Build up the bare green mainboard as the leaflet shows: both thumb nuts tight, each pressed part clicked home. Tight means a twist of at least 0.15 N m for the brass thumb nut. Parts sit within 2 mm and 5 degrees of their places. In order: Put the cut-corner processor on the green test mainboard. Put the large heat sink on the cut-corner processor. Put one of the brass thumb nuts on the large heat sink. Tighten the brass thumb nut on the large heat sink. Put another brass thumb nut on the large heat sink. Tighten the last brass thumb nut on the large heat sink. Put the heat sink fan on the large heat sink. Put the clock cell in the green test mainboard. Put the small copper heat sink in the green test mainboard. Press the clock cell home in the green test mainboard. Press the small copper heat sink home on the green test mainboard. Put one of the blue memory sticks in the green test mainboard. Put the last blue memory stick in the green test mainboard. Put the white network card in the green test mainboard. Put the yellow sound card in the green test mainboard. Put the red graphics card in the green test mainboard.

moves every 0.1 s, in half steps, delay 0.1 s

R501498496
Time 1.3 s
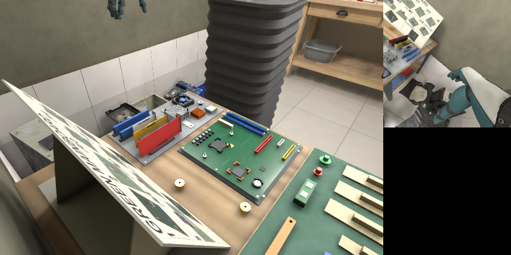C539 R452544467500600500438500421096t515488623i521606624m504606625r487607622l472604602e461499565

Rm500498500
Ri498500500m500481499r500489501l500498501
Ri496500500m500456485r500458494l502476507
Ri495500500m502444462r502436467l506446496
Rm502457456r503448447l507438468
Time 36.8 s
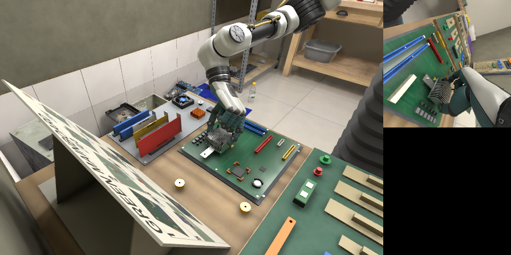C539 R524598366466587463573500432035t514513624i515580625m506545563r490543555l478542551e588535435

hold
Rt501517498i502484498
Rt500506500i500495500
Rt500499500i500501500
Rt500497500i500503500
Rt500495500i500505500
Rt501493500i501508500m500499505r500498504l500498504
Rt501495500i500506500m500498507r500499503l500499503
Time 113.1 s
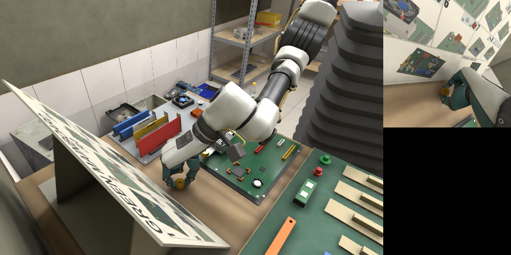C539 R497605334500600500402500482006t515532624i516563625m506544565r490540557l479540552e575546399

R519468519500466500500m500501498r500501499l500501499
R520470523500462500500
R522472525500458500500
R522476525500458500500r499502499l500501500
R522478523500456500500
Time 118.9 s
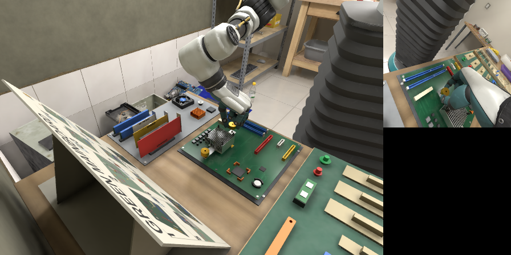C539 R533598377500600500598500478007t516532624i516563625m506545563r490543556l478542551e554538442

R502504502
R502504502
R502506500
R502506498
R502506498
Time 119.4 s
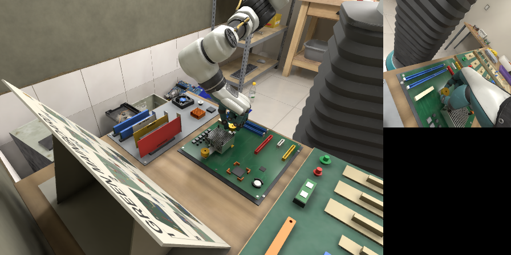C539 R533600377500600498598499478007t516532624i516563625m506545563r490543556l478542551e555538443

R502506500t501516495i502483494
hold
R502500500
hold
hold
R502496500502506500500
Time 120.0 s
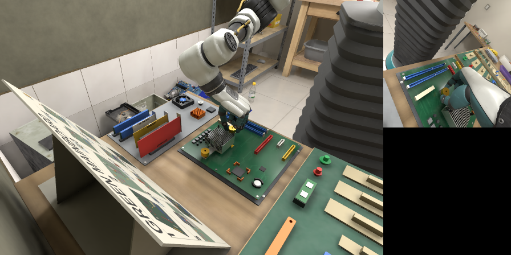C539 R534601377500600498598499478007t515532624i515563625m506545563r490543556l478542551e555539442

R502496500504512501500t501514496i502484495
R502496500502522502500
R502496500500532502500i503485495
R500496500500546500500
R500498500500560500500t502514496
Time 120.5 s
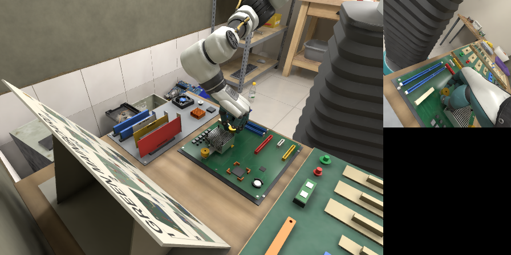C539 R534601377500600500589500454007t514532624i516563625m506545563r490543556l478542551e554536448

R500498500500580500500
R500498500500598502500
R500498500500600500500
R500498500498592500500
R500498500498584500500
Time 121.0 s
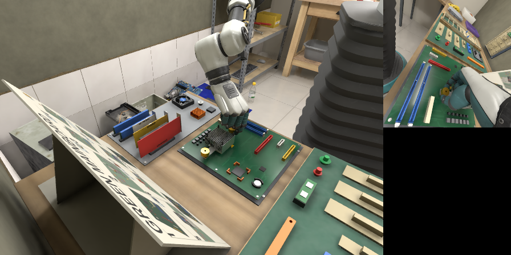C539 R534601378500600501541501409007t515533624i516563625m506545563r490543556l478542551e552524466

R502498498500580502500
R502498498500580502500
R502496498498580502500
R502496498498584500500t503514496
R500498498500592500500
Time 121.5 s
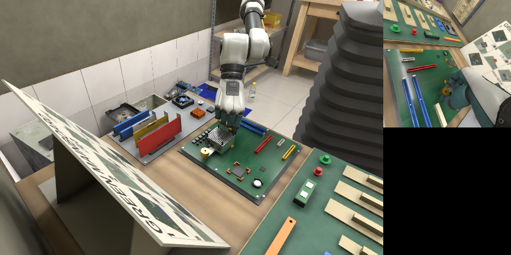C539 R534601378500600500471500404007t515532625i517563625m506545563r490543556l478542551e564531474

R500498498500600502500
R500496498500610502500
R500496498500618502500i501487496
R498498498502624502500
R497498496502624502500
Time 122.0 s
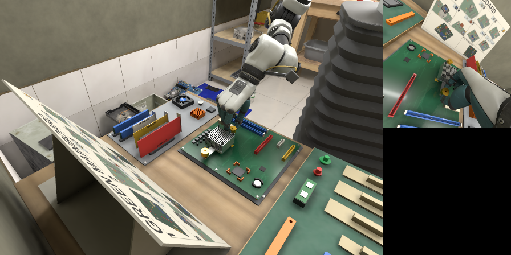C539 R534601378501600500406500466007t516531625i516562625m506545563r490543556l478542551e591552461

R499498496502624500500
R500498498502622500500
R498496498502624500500
R498496498502614502500
R498496498502574502500
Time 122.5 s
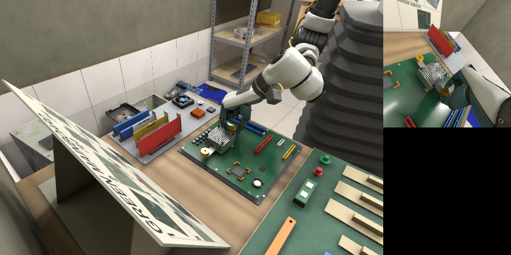C539 R534601377501600499415501552007t515532625i516562625m506545563r490543556l478542551e599560432

R498496500502532502500
R498496500
hold
Rt504514496
Rt502507498i501494498
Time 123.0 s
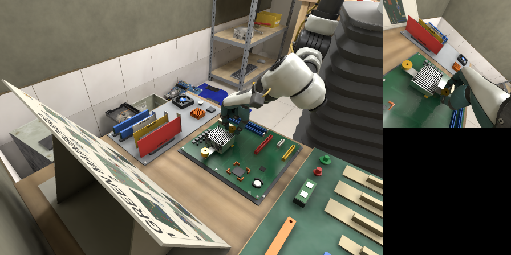C539 R534601377500600500423500564007t515531625i516563625m506545563r490543556l478542551e598560428

Rt500499500i500501500
Rt500498500i500503500
Rt500496500i500505500
Rt501494499i500506500m500499503r500499502l500499502
Ri500503500m500499506r500499504l501498503
Rt500497499i499501500r501497505l501498506
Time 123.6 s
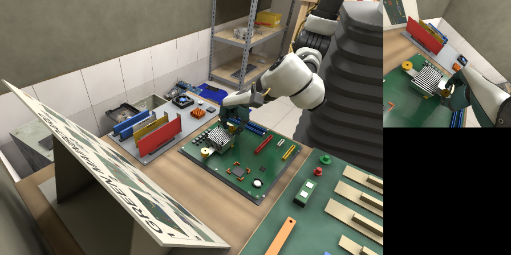C539 R533601377500600500423500563016t515526624i516568625m506544564r490542557l478541552e597560428

Rt500500501m500500506r500499506l500499503
R504486499500490500500t500501500m500500506r500500504l500500502
R504470499500476500500r500501503l500500502
R504468501500446500500m500500503r500500502
R502480502500412500500r500500502
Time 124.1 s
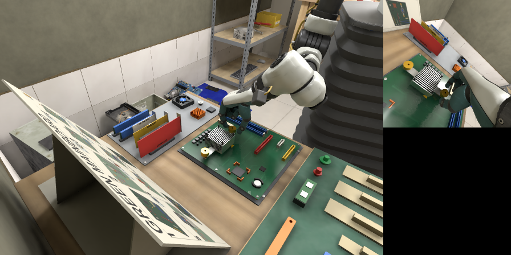C539 R534597377500600500414500551017t515525624i515569625m507544573r490541564l478540557e598560432

R502492502500386500500m500500501l500500502
R502496500500378500500r500499501
R502496500500376500500l501500501
R502498498500376500500
R502496498498376500500
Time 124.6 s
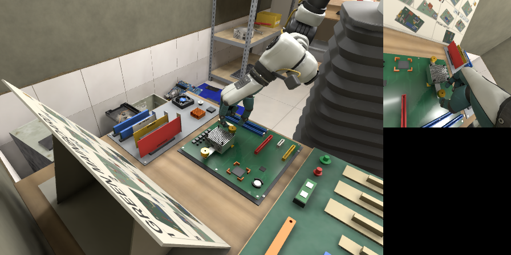C539 R534596378500600501409500458016t515525624i515569625m507544574r490540566l479540559e590552461

R504498497498376498500
R504498497498384498500
R504496497498398498500
R501496496500408498500
R499496496500416498500
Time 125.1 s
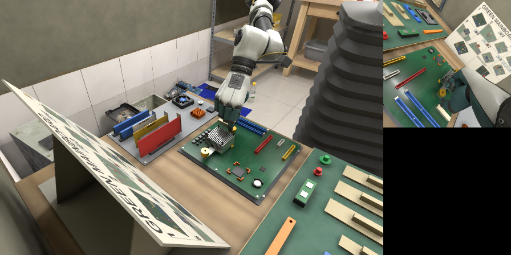C539 R534596378499600500470500405016t515525624i515569625m507544574r490540566l479540559e561527475

R497498496500424498500
R498498498500428500500
R500498500500426500500
R500496500500424500500
R502496498500420498500
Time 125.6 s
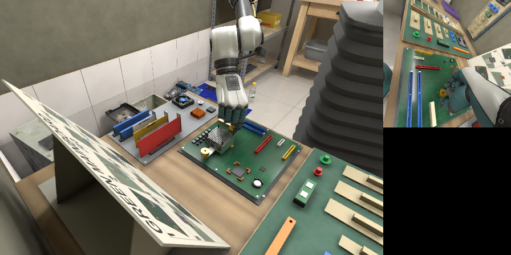C539 R534597378499600500537501407016t515525624i515569625m507544574r490540566l479540559e549518468

R501496496500416498500
R503496495500406498500
R504498497500402500500
R504512499500416500500
R502526500502440500500
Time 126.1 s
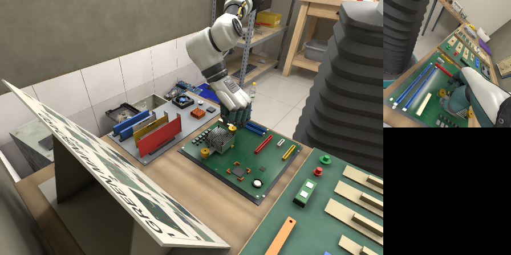C539 R534597377500600499589500455016t515525624i515569625m507544574r490540566l479540559e552533451

R502524500502468500500
hold
hold
hold
hold
